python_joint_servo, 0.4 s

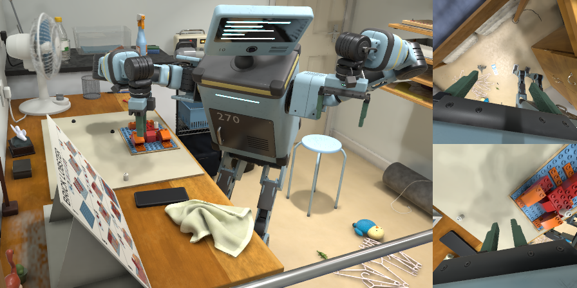R joints 134 43 -84 104 -75 103 -46, 481 -205 113, -1 0 -100, -94 -33 1, 26. L joints 37 121 22 116 131 -100 34, 333 384 227, 0 0 -100, 0 -100 0, 110. Torso joints 379. Base. Camera 1498 500 645, -83 -36 -42, -41 91 5
right.servo_j([2.331, 0.754, -1.471, 1.821, -1.310, 1.790, -0.801])
right.gripper.move(0.026)
left.servo_j([0.646, 2.113, 0.376, 2.026, 2.293, -1.743, 0.588])
left.gripper.move(0.110)
torso.move(0.379)
base.move(0.000, 0.000, 0.000)

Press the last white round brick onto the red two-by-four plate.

right.servo_j([2.281, 0.532, -1.515, 1.401, -1.424, 1.760, -1.031])
left.servo_j([0.647, 2.112, 0.376, 2.025, 2.294, -1.744, 0.588])
